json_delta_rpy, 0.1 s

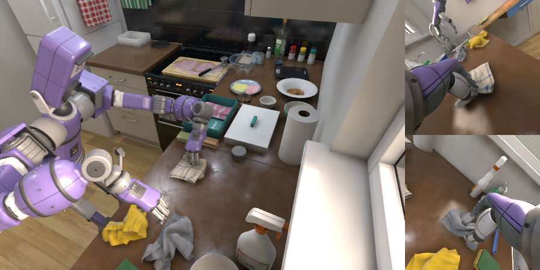R 581 -240 142, 0 0 -100, 100 0 0, 46, tips 15 16 124, 21 78 126, 4 77 125, -12 78 121. L 589 74 26, 1 -19 -98, 3 98 -19, 0, tips 13 -37 124, 21 -49 125, 3 -48 126, -13 -47 121. Base. Camera 854 -534 754, -25 71 -66, 96 29 -5

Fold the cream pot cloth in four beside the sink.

{"left": {"position": {"x": 0.0, "y": 3.9, "z": -0.8}}}
